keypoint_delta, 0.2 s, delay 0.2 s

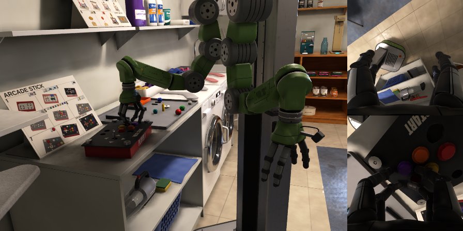R -212 407 1271, 0 100 0, -79 0 -62, 42, tips 18 -29 146, 18 28 147, -18 12 142, -18 -12 142. L 299 401 734, 0 100 0, -79 0 -62, 126, tips 18 74 147, 18 -74 147, -18 -74 147, -18 74 147. Base. Camera 477, -1 29 96, 100 5 0

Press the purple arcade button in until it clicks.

R500493498495499498503500504t500503500i500498499m500511503r500489503 L500500500
